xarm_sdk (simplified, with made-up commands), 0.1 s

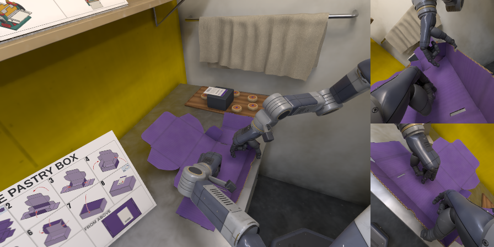R 421 -60 38, -14 -2 -99, 97 21 -14, 52, tips 15 0 124, 15 90 125, 6 44 74, -10 40 66, -21 39 59. L 499 33 13, 3 -34 -94, -8 94 -34, 0, tips 21 -44 80, 17 -51 125, 6 -43 75, -10 -40 66, -23 -38 60. Base. Camera 295 493 640, 45 -65 -61, -87 -49 -12
right.set_servo_cartesian([420.6, -59.8, 38.0, -171.7, -0.5, 102.1])
right.set_gripper_position(458)
right.move_thumb(15.1, 0.3, 123.9)
right.move_index(14.6, 90.5, 125.2)
right.move_middle(6.5, 43.7, 74.1)
right.move_ring(-9.7, 40.3, 65.9)
right.move_little(-21.1, 39.2, 59.3)
left.set_servo_cartesian([499.3, 33.2, 12.9, -160.2, 0.2, -175.3])
left.set_gripper_position(0)
left.move_thumb(21.0, -43.9, 80.4)
left.move_index(16.7, -50.9, 125.3)
left.move_middle(6.0, -43.4, 74.7)
left.move_ring(-10.1, -40.4, 66.5)
left.move_little(-22.6, -38.4, 59.8)
base.move(0.0, 0.0, 0.0)

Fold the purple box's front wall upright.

right.set_servo_cartesian([432.3, -61.0, 40.3, -164.9, -0.4, 98.5])
right.set_gripper_position(436)
right.move_thumb(17.6, 3.3, 123.9)
right.move_index(14.7, 90.5, 125.3)
right.move_middle(6.2, 43.7, 73.7)
right.move_ring(-9.8, 40.3, 65.8)
right.move_little(-21.2, 39.3, 58.9)
left.set_servo_cartesian([496.2, 35.5, -5.0, -161.9, -0.1, -175.7])
left.move_thumb(21.3, -44.6, 79.9)
left.move_index(17.7, -45.6, 123.2)
left.move_middle(6.0, -43.4, 74.6)
left.move_ring(-9.9, -40.0, 66.9)
left.move_little(-22.0, -38.7, 60.3)
